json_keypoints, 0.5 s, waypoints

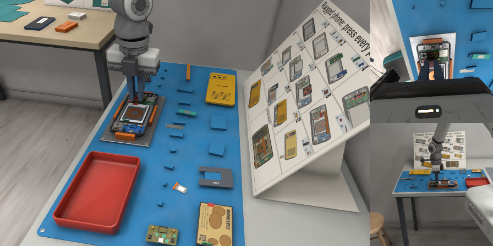R 497 244 43, -1 -1 -100, 95 -31 -1, 10. Camera 502 -311 407, 17 75 -64, 98 -18 5
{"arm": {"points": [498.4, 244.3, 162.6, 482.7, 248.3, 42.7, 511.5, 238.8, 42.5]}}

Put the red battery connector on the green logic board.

{"arm": {"points": [497.1, 243.1, 159.3, 482.7, 247.1, 39.4, 509.1, 238.4, 39.2]}}
